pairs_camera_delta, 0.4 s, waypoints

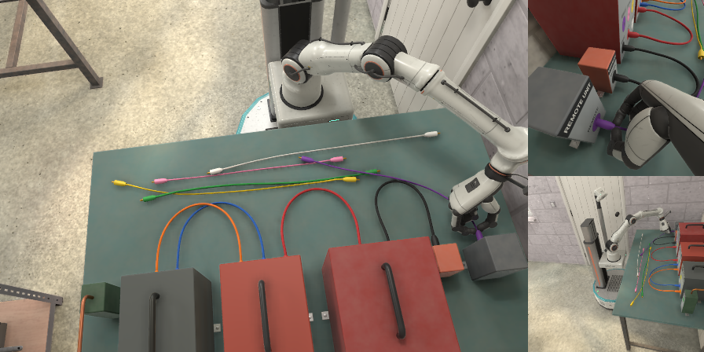R 630 166 1176, 40 76 51, -91 25 34, 0, tips 22 53 154, 27 76 157, 9 64 89, -15 61 79, -31 60 72. Base. Camera 2021, -7 -40 -92

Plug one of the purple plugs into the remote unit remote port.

position x=-4 y=-1 z=+0 rotation rx=+0.0 ry=-0.2 rz=-0.2 thumb thumb_x=+5 thumb_y=+16 thumb_z=-8 index index_x=+3 index_y=-17 index_z=-10 middle middle_x=+0 middle_y=-1 middle_z=+1 ring ring_x=+0 ring_y=+1 ring_z=+0 little little_x=+1 little_y=+0 little_z=+0 | base forward=+0 left=+0 turn_left=+0.0
